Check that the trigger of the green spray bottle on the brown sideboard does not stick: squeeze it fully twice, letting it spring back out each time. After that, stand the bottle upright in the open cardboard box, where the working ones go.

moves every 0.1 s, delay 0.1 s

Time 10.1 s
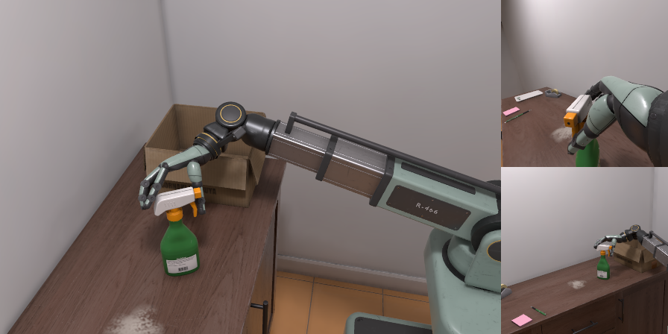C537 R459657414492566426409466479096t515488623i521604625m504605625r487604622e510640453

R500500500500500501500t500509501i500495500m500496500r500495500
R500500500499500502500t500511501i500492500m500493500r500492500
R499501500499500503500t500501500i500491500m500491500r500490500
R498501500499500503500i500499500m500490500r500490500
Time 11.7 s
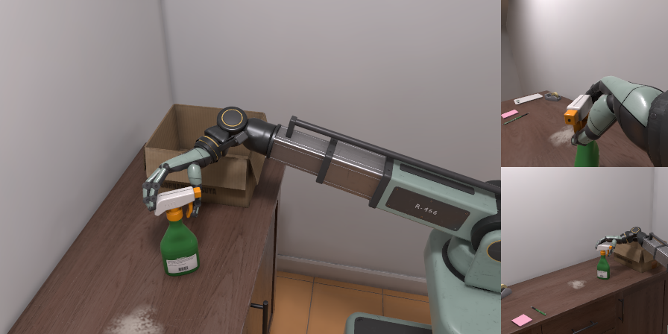C537 R458658414488565425411460480075t513500625i521591625m504590625r488587622e511643453

R501498501501500496500m500501500r500503500
R500498501501500496500t498506501i500499500
R501497502501500497500t498506501i500501500m500501500r500504500
R501491508t499501500i500507500m500507500r500509500
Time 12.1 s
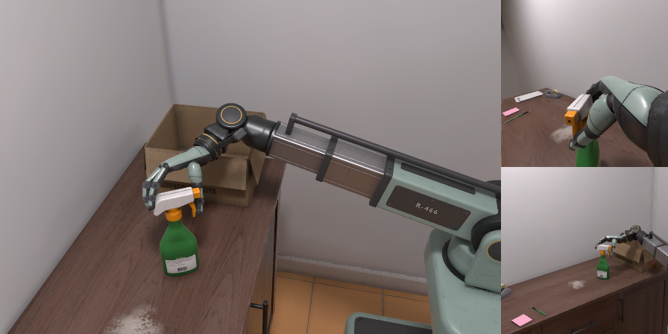C537 R459657414491566426409464479085t514495624i521595625m504594625r487589622e510641453

R502484515500500499500t500496500i500509500m501512500r500513500
R503475523t501493499m501510500r500511500
R503470527t502494498m500504500
R503468526t501497499m500499500
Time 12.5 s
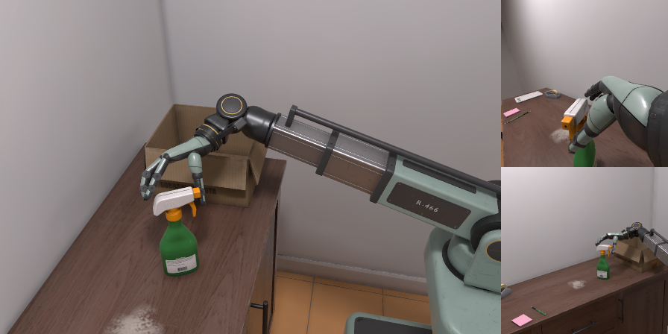C537 R460653419492566426408466479096t514490624i521604625m504606625r487603622e510637455

R503469522t501500500i500499500
R502478515
hold
R500494504
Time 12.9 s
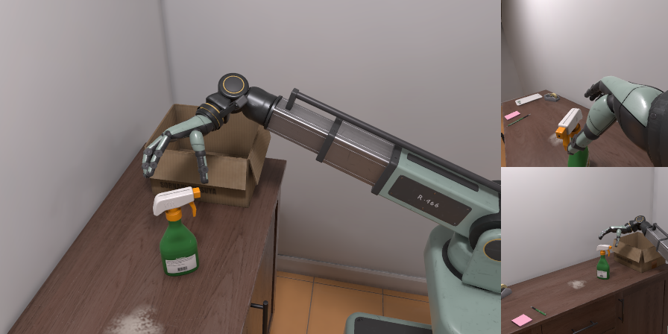C537 R460644425492567426408466479096t515489623i521603625m504604625r487604622e510630462

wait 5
R499500500
hold
hold
R500499499500504499500t500507501i500494501m500497500r500498499
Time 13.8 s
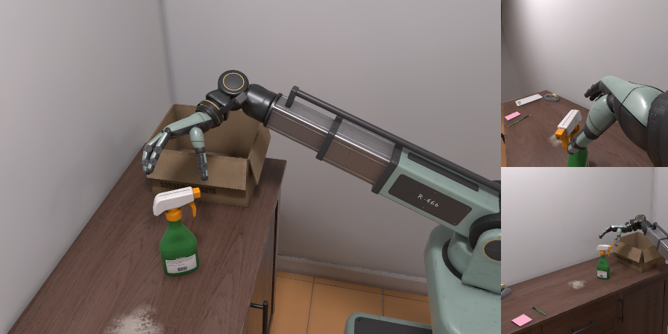C537 R460643426492566426408466479096t515490623i521603625m504604625r487604622e510628462

R500499498501508497500t500510501i500491501m500493500r500494499
R501498496501514495500t500512500i500489500m500490500r500492500
R501497494502518494500t500511500i500489500m500490500r500491500
R502496493502522493500t500511500i500490500m500490500r500490500
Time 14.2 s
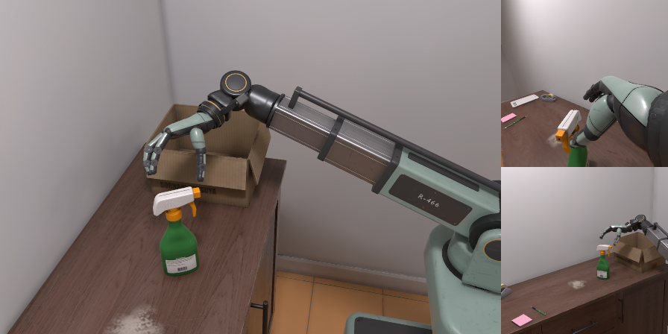C537 R460643425490567426407467483084t515498624i521595626m504599625r487600621e512628460

R502496492502524492500t500506500i500495500m500490500r500489500
R502496492502525492500t500506500i500496500m500495500r500495500
R501495492502526492500i500496500m500495500r500495500
R501496491503526492500i500498500m500499500r500496500
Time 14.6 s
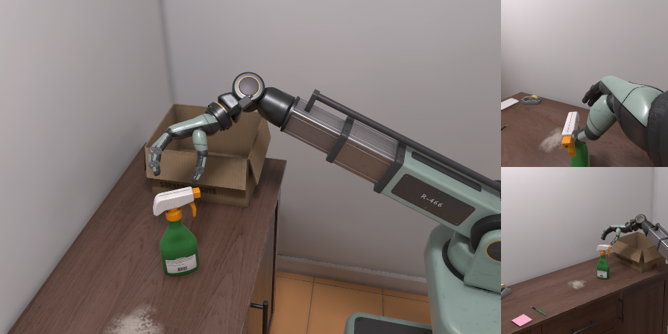C537 R460642423478570432403476506060t515510624i521584625m504585625r487586622e520624451

R501495491503526492500t501512499i500493499m500496499
R501495491503526491500t500501500i500499500m500498500
R501495491503526492500t500497500i500501500
R501495491502526492500
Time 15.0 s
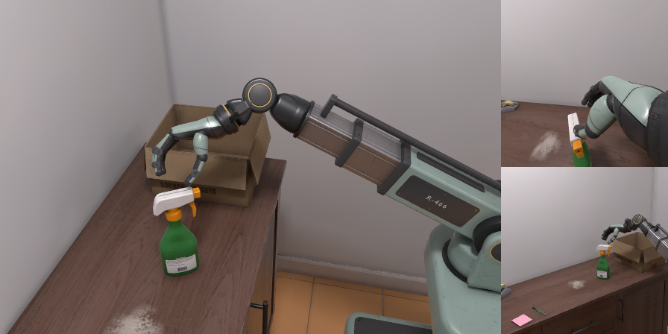C537 R460642421468574441406484532047t516518624i521578625m504582625r487582622e525620439

R501495491502526492500
R501495491502526492500
R500496492503526491500
R500497492503526491500
